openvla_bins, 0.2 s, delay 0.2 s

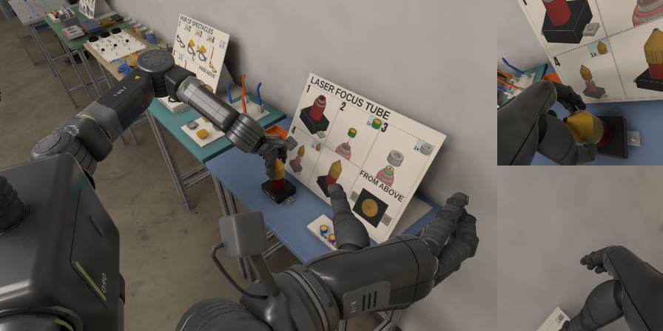R 149 35 358, 38 -52 76, 92 9 -39, 96, tips 15 -12 123, 21 106 124, 4 106 125, -13 107 122, -28 104 102. L 77 6 973, 15 74 65, -41 65 -64, 51, tips 15 -14 124, 24 -80 125, 6 -80 125, -10 -40 66, -22 -39 60. Base. Camera 756, -14 -74 -66

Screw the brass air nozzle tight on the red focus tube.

128 128 128 128 128 128 255 128 128 128 128 128 128 128 128 128 128 128 128 128 128 128 128 129 128 116 66 72 136 128 128 128 128 128 128 128 128 128 128 128 128 128 128 128 128 128 128
